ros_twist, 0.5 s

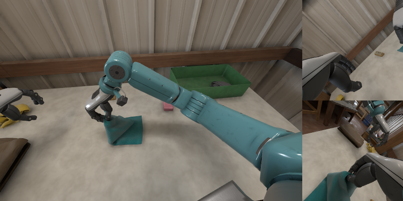R 483 30 137, -2 -7 -100, 28 96 -8, 1, tips 15 42 122, 21 58 125, 4 58 124. L 564 240 193, 35 -12 -93, -87 32 -37, 39, tips 15 -20 124, 21 -74 125, 4 -74 125. Base. Head -22 45. Camera 171 -31 498, 66 -27 -71, -37 -93 0

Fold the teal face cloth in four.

right_twist: {linear: {x: 0.019, y: 0.060, z: -0.018}, angular: {x: -0.06, y: 0.01, z: 0.00}}
right_gripper: {position: 0.000}
right_thumb: {thumb_x: 0.000, thumb_y: 0.000, thumb_z: 0.000}
right_index: {index_x: 0.000, index_y: 0.000, index_z: 0.000}
right_middle: {middle_x: 0.000, middle_y: 0.000, middle_z: 0.000}
left_twist: {linear: {x: 0.000, y: 0.000, z: 0.000}, angular: {x: 0.00, y: 0.00, z: 0.00}}
left_gripper: {position: 0.039}
left_thumb: {thumb_x: 0.000, thumb_y: 0.000, thumb_z: 0.000}
left_index: {index_x: 0.000, index_y: 0.000, index_z: 0.000}
left_middle: {middle_x: 0.000, middle_y: 0.000, middle_z: 0.000}
cmd_vel: {linear: {x: 0.000, y: 0.000}, angular: {z: 0.000}}
head: {pan: 0.00, tilt: 0.00}
